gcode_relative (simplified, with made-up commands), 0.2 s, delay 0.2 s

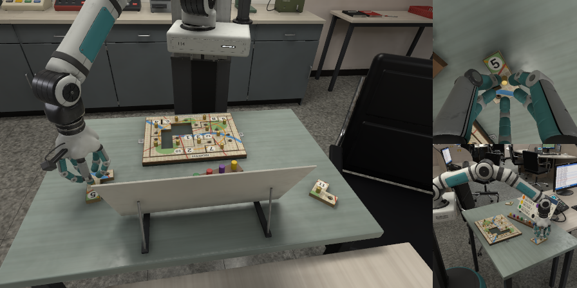R 714 -216 57, 0 0 -100, -87 -48 0, 30, tips 0 -23 146, 22 -7 146, 14 18 147, -14 19 147, -22 -7 146. Base. Camera 1196 141 568, -79 -3 -62, -7 100 4

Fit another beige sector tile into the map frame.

G91 G1 X-0.1 Y0.6 Z-11.1 A0.0 B0.0 C0.0 S17.5
M100 (thumb) 0.0 2.4 0.1
M100 (index) -1.9 0.6 0.2
M100 (middle) -1.2 -1.4 0.1
M100 (ring) 1.3 -1.8 0.2
M100 (little) 1.3 0.5 0.1
